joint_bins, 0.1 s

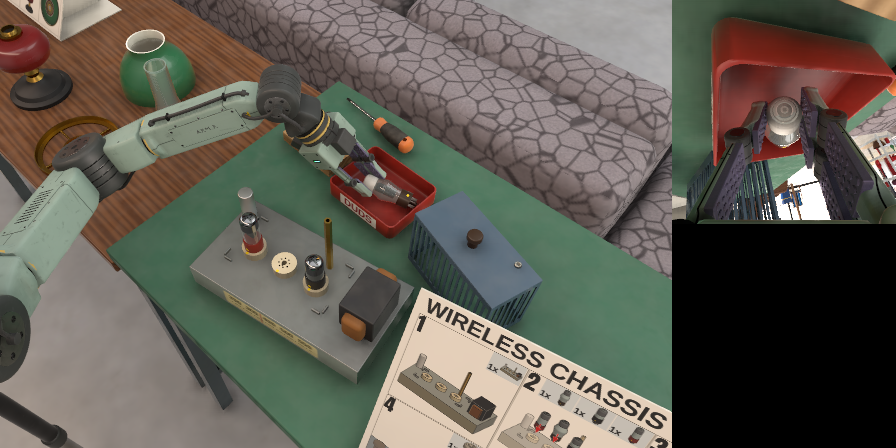R joints -55 76 68 94 -80 -76 31, 868 20 42, 46 -37 -81, 84 48 26, 28. Torso joints 619. Base. Camera 452 -512 833, 32 49 -81, 83 -56 -2

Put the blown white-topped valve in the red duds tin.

128 128 128 128 128 128 128 94 128 128 128 128
